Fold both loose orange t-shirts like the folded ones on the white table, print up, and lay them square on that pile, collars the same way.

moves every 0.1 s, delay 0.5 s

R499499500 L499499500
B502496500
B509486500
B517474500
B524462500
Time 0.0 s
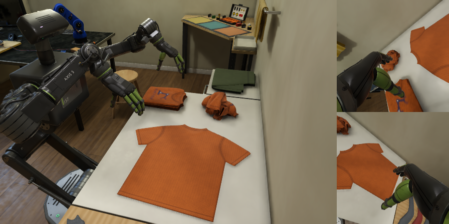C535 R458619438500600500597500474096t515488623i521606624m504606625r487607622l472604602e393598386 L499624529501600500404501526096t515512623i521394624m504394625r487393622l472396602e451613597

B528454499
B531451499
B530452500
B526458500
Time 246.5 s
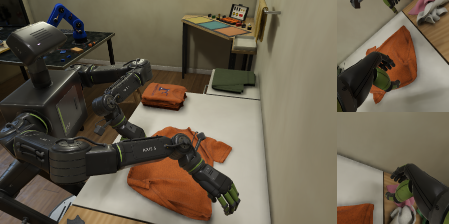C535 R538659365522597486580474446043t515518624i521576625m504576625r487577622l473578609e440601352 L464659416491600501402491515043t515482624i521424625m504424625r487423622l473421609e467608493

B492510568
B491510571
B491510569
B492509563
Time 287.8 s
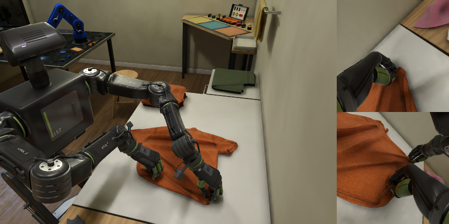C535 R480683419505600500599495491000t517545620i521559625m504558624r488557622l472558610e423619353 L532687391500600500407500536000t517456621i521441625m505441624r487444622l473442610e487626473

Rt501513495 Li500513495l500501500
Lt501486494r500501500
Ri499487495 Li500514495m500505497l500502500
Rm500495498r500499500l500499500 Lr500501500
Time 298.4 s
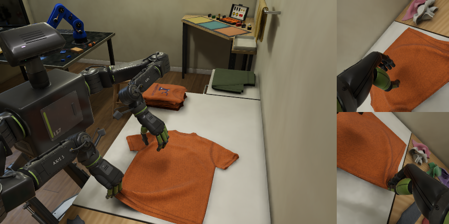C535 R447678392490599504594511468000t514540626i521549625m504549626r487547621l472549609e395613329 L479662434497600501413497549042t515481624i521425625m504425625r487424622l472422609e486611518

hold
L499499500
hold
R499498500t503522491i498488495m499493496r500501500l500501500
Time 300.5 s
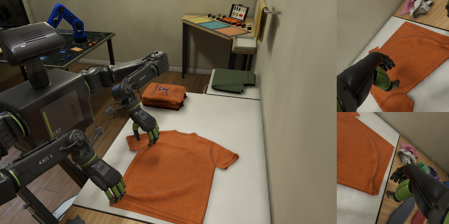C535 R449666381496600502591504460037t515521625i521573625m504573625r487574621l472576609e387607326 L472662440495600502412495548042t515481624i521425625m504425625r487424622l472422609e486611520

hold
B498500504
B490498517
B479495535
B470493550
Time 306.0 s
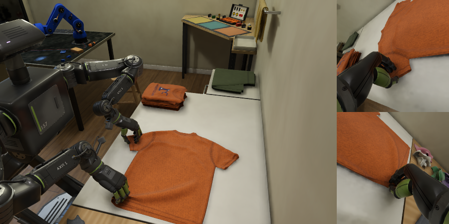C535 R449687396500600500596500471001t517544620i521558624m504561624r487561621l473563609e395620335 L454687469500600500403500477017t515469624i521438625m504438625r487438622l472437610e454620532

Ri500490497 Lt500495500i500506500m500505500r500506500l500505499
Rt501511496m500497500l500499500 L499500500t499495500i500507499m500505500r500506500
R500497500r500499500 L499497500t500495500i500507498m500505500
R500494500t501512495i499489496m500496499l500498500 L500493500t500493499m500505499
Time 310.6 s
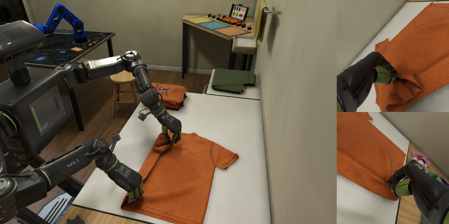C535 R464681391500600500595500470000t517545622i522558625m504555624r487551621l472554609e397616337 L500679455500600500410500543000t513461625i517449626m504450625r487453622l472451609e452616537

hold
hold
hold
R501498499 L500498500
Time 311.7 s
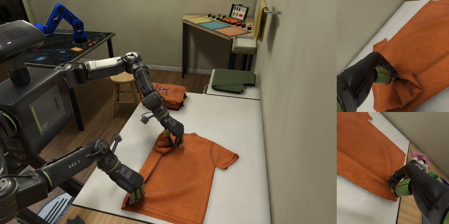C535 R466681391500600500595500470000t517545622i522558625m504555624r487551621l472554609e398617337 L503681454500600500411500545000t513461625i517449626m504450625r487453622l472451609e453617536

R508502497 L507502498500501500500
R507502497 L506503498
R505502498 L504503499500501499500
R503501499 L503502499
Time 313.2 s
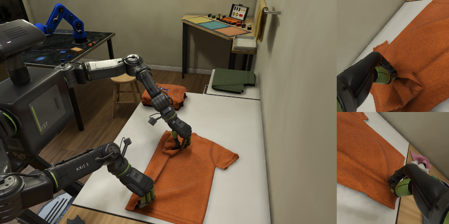C535 R474682388500600500595500470000t517545622i522558625m504555624r487551621l472554609e400617339 L510683452501600500412500548000t514461625i517449626m504450625r487453622l472451609e454618531

R504499499t500493500i500506500m500506500r500507500l501507500 L504499499t500511500i500491499m500491500r500490500l501490500
R505498499t500496500i500505500m500505500r500507500l501506500 L505500498t500505500i500497500m500496500r500493500
R507498498t500496500l500505500 L507500498t500507500i500494500m500494500r500492500l500492500
R509499497t500497500i500503500m500503500r500504500l500504500 L509499497t500505500i500495500m500495500r500494500l500494500
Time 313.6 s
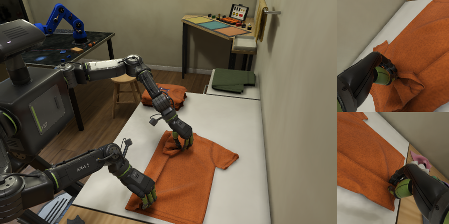C535 R475682387500600500595500470012t515534624i521561625m504561625r487560621l472562609e400617339 L511683452500600500412500548003t515462624i521444626m504444625r487443622l471442610e455619531

R512500496i500502500 L512498496m500496500r500495500
R513499495t500498500i500502500m500502500r500502500l500502500 L513498495t500503500i500497500m500497500r500496500l500497500
R514498495 L514498496m500498500r500498500
R514497495l500501500 L514497496
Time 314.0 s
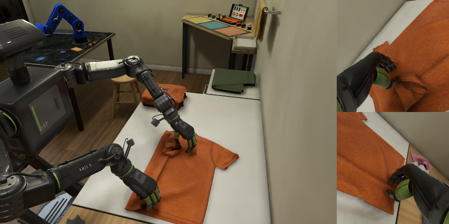C535 R477682387500600500595500470029t515525624i521569625m504569625r487569622l473571609e401617340 L514684451500600500412500548024t515473624i521433625m504434625r487434622l472432610e455619529

R512493496 L512493497
R509488498e504493505 L508488497e503494491
R506480499e502488503 L502479499500500500500
R504474499 L496473501
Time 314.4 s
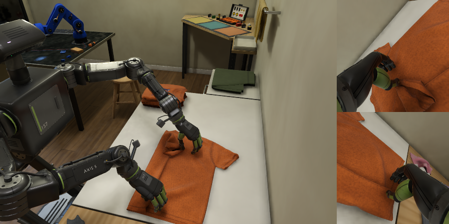C535 R483682385500600500595500470034t515522624i521571625m504572625r487572622l472574609e403618341 L519683450500600500412500548034t515478624i521429625m504429625r487428622l472426610e456620525

R504469498 L488469504
R503471499 L482472506
R501481500 L487481504
hold
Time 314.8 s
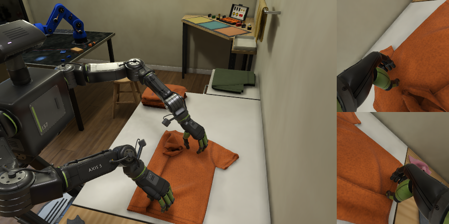C535 R488679383500600500595500470035t515522624i521572625m504572625r487573622l472575609e405617343 L524680448500600500412500548035t515478624i521428625m504428625r487427622l472426609e457619521

L499499500
R500500499
L498499501
L493499503500499500500
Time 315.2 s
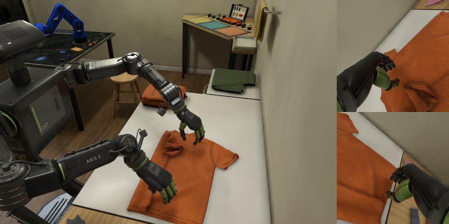C535 R490667383500600500595500470035t515522624i521572625m504572625r487573622l472575609e405611344 L519668450501600500412500548035t515478624i521428625m504428625r487427622l472426609e456613526

L488499505500498500500t500499500
L482500508500497500500t501500500
L477500510500496500500t500499500r500501500e495496515
L473501511500495501500t500495500i500502500m500501500e494495516
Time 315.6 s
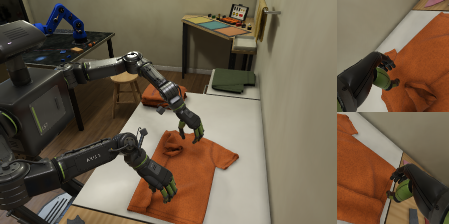C535 R490667383500600500595500470035t515522624i521572625m504572625r487573622l472575609e405611344 L519668450500600500412500548035t515478624i521428625m504428625r487427622l472426609e456613526

L472502511500495501500t500501500i500499500m500499500l500501500e494496515
L474505511501494501500t500496500i500502500m500501500
L477505510501494501500t500501500i500499500m500499500r500501500
L480506508501494501500t500495499i500502500m500501500
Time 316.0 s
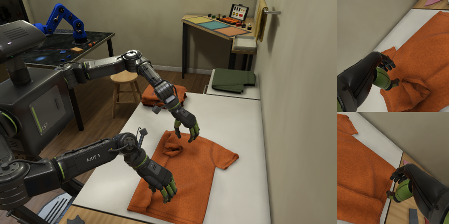C535 R490667383500600500595500470035t515522624i521572625m504572625r487573622l472575609e405611344 L513668452500600500411500545035t515478624i521428625m504428625r487427622l472426609e455612530

L483508506500495501500t500502500i500501500m500501500
L487511504500496500500i500501500m500502500
L489514503
L491518502
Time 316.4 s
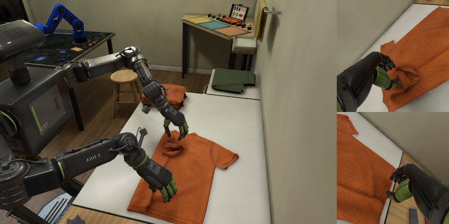C535 R490667383500600500595500470035t515522624i521572625m504572625r487573622l472575609e405611344 L501670457499600500407499536031t515475624i521429625m504428625r487428622l472426609e451611538

L494519501
L496517501
L498511500500500500500e502504496
L499505500e501500498
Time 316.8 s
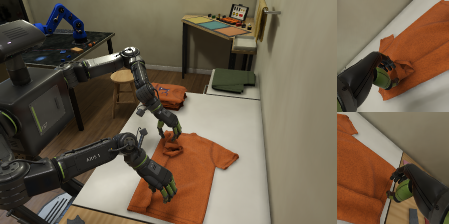C535 R490667383500600500595500470035t515522624i521572625m504572625r487573622l472575609e405611344 L496674459499600500405499531031t515476624i521430625m504429625r487429622l472427609e451612540

L499501500
hold
hold
hold
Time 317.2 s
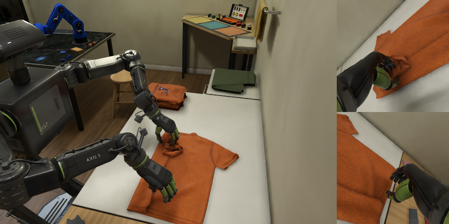C535 R490667383500600500595500470035t515522624i521572625m504572625r487573622l472575609e405611344 L494682460499600501405499531032t515477624i521430625m504430625r487429622l472427609e451616540

hold
L499500500
L500501500r500504500l500504500
Lt500495500i500502500m500501500r500506500l500506500
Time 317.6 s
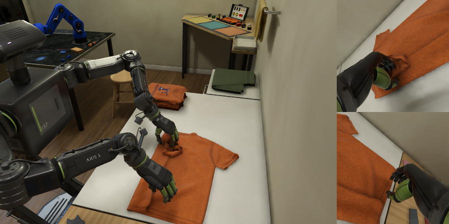C535 R490667383500600500595500470035t515522624i521572625m504572625r487573622l472575609e405611344 L494683460499600501405499531032t515477624i521430625m504430625r487429622l472427609e451616540

L501500499t500496500i500504500m500504500r500504500l500504500
L501499499t500496500i500504500m500505500l500502500
L501499499t500496499m500501500r500502500l500503500
L502499500t501488497i500506499m500503499r500504500l500504500
L502499500t502481494i500509497m500504498l500504500
L501498499i499508497
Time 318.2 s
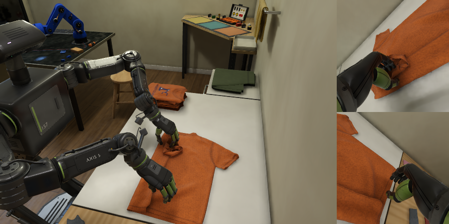C535 R490667383500600500595500470035t515522624i521572625m504572625r487573622l472575609e405611344 L494684460499600501405499531031t515476624i521430625m504430625r487432622l472430610e451616540

L501498499t501490497i499506498m500504499r500502500l500502500
L501499500r500502500l500502500
L501499500
Lt500495498i500505499m500502500r500502500l500502500
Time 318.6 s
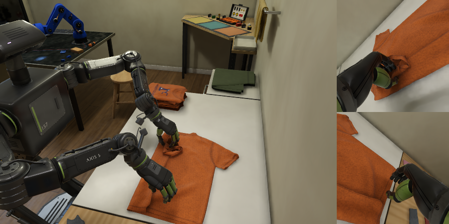C535 R490667383500600500595500470035t515522624i521572625m504572625r487573622l472575609e405611344 L495684460499600501405499531015t516466622i521437625m504434625r487437622l472435610e451617539

Lr500502500
Lt501494498i500506499m500502500r500502500l500502500
L499498500m500502500r500502500
L500496500t501493498i500507498l500502500
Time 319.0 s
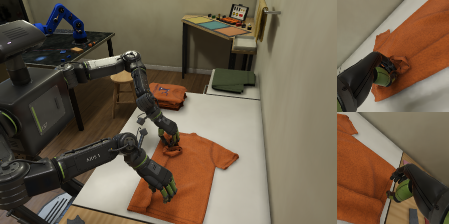C535 R490667383500600500595500470035t515522624i521572625m504572625r487573622l472575609e405611344 L496684459499600501405499531001t516456620i520441623m504439623r487439622l472437610e452617539

L502492500m500502500r500502500
L504488501m500502500l500502500
L505485501t501492497i500508498r500502500
L507484501m500502500
L508485501l501501500
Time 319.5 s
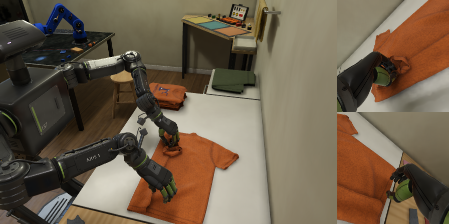C535 R490667383500600500595500470035t515522624i521572625m504572625r487573622l472575609e405611344 L496684459499600501405499531000t516456620i520441624m504441623r487442622l472440610e452617539

L505491501t501491496i499509497m500502499r500501500l501502500
Lt501491497m500502499r500501500
L500499500
Lr500501500
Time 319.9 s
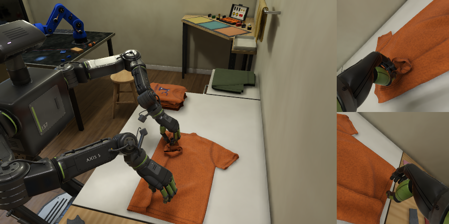C535 R490667383500600500595500470035t515522624i521572625m504572625r487573622l472575609e405611344 L498680459499600501405499531000t516455621i521441624m504443624r487444622l472442610e451615539

Lt501490496i499510497m501502500
Lr500501500
Lm500503499l500501500
Li500511496r500501500
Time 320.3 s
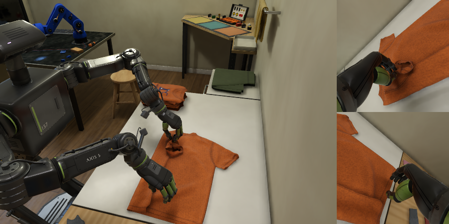C535 R490667383500600500595500470035t515522624i521572625m504572625r487573622l472575609e405611344 L500676460499600501405499531000t516455621i521442625m504444623r487445622l473444610e451613539

Lt502489496
hold
hold
Lm501503499r500501500l500501500
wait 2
L501498501t501489495m500503499
L504497501
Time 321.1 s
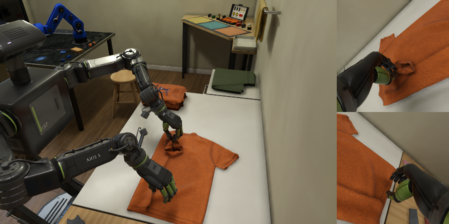C535 R490667383500600500595500470035t515522624i521572625m504572625r487573622l472575609e405611344 L501676460499600501405499531000t516455622i521442625m504445624r487448622l473446609e451613539

L508496501500501500500
L510496501i499512496e501497497
L512497501499502499500e501497497
L514497501499502498500
L514498501t501488495m500503499
L514501500500501498500
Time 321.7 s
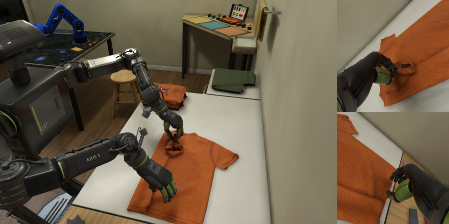C535 R490667383500600500595500470035t515522624i521572625m504572625r487573622l472575609e405611344 L502675460499600501405499531000t516455622i521442625m504445624r487448622l473446609e451613538

L514504500499501497500
L513507501499501497500r500501500l500501500
L512508501499501498500
L511509500499501498500
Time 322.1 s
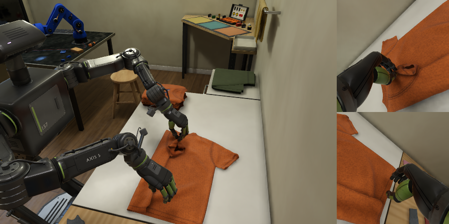C535 R490667383500600500595500470035t515522624i521572625m504572625r487573622l472575609e405611344 L508675460500600500406500533000t516455622i521442626m504445624r487448622l473446609e452613537

L508509500499500497500
L506509500
L504507500499500498500
L502505500
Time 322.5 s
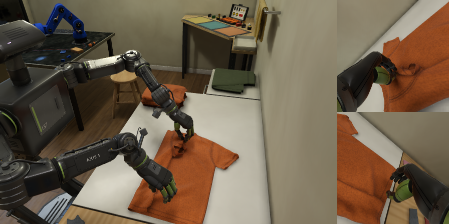C535 R490667383500600500595500470035t515522624i521572625m504572625r487573622l472575609e405611344 L514677460503600499406503535000t516455622i521442626m504445624r487448622l473446610e453615536

L501501501
hold
hold
L499499500
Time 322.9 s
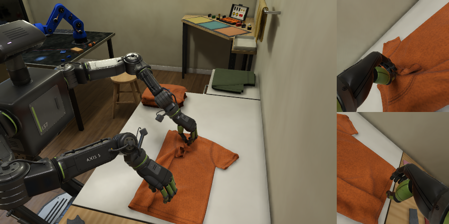C535 R490667383500600500595500470035t515522624i521572625m504572625r487573622l472575609e405611344 L518681460506600498407506535000t516455622i521442626m504445624r487449622l473447609e453618534

hold
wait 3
L499499500t501489495i499511496r500499500l500499500
Lt500497499i499506498m500499500r500495500l499496500
Lt500509502i500498500m500493501r500492500l501494500
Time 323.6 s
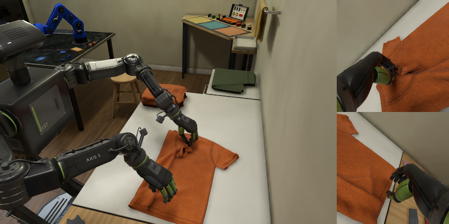C535 R490667383500600500595500470035t515522624i521572625m504572625r487573622l472575609e405611344 L519683460506600497407507535000t516455622i521442626m504445624r487449622l473447609e453619534

L500499500t499513503i500496500m500492501r500492500l500492500
L501499500t500519502i500490500m500489501r500488500l500490500
L501498499t500510501i500494500m500496500r500493500l500493500
L501498499t500508500i500493500m500494500r500491500l500492500
L502497499r500495500l500493500
L503497499t500504500i500495500m500495500r500495500l500493500
L505495499t500503500m500497500r500497500
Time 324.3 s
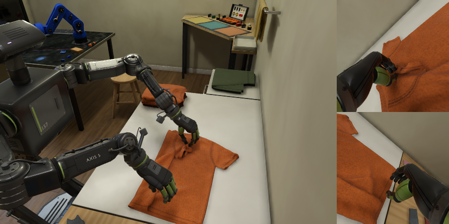C535 R490667383500600500595500470035t515522624i521572625m504572625r487573622l472575609e405611344 L519683460506600497407507535011t515465624i521440625m504438625r487440622l473439609e453619534

L506491499m500498500
L507486500
L508479501t500501500e501488495
L508473500
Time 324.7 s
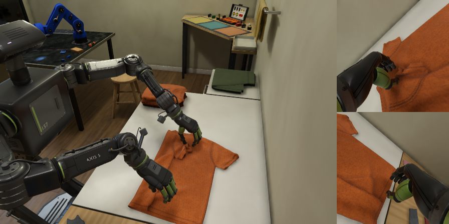C535 R490667383500600500595500470035t515522624i521572625m504572625r487573622l472575609e405611344 L520682460506600497407507535029t515475624i521431625m504431625r487430622l473429610e454619533

L508473500
L506478500
L503487501
L500495500
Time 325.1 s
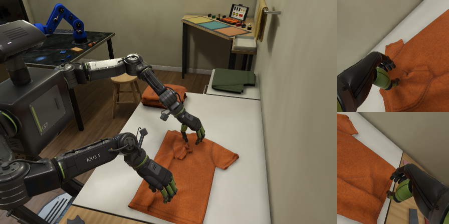C535 R490667383500600500595500470035t515522624i521572625m504572625r487573622l472575609e405611344 L523678460506600497407507535033t515477624i521429625m504429625r487428622l473426609e454618532

hold
hold
L496500497m500499500l500499500
L492502494501501501500t500501500i500499500r500499500
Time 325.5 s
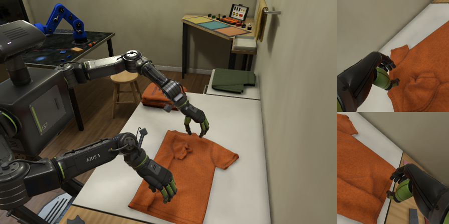C535 R490667383500600500595500470035t515522624i521572625m504572625r487573622l472575609e405611344 L527668460506600498407507535034t515478624i521429625m504429625r487428622l473426609e454613531

L488505490501502502500m500499500l500499500
L486508487501503502500t500502500i500498500m500498500r500498500l500498500
L485511487501503503500t500502500i500498500
L485514488501503503500t500502500i500498500m500498500r500498500l500498500
L488516490501503502500
L492518494501502502500
